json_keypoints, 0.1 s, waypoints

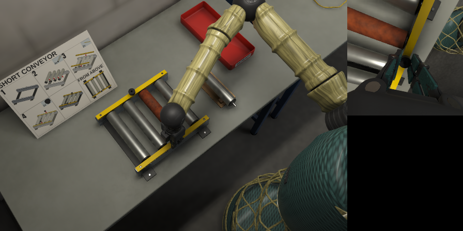R 627 -32 107, 0 1 -100, -89 46 1, 25. Base. Camera 457 398 1371, 15 -38 -91, -94 -35 -1
{"arm": {"points": [627.7, -33.0, 226.8, 647.2, -42.4, 106.7, 607.5, -22.0, 106.9]}, "base": [0.0, 0.0, 0.000]}

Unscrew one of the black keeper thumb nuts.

{"arm": {"points": [627.1, -32.9, 226.6, 636.4, -37.3, 106.6, 618.7, -28.0, 106.6]}, "base": [0.2, 0.0, 0.000]}
